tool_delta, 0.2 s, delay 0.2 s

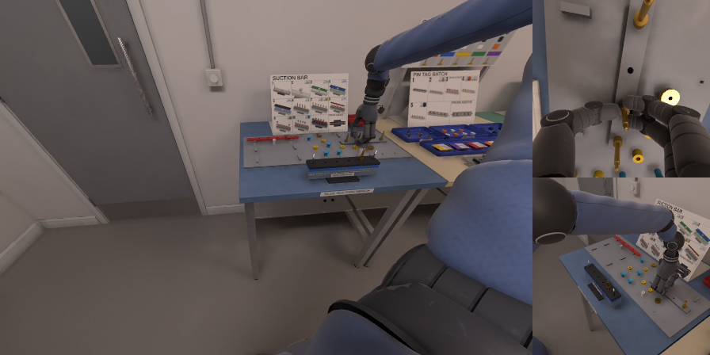R 447 416 803, 0 100 0, 20 0 -98, 3, tips 0 -14 158, 15 11 159, -15 13 159. Base. Camera 427, 0 63 78, 100 0 0

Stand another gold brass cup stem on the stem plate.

R500500496500500500497t500502499i500499500m500498500
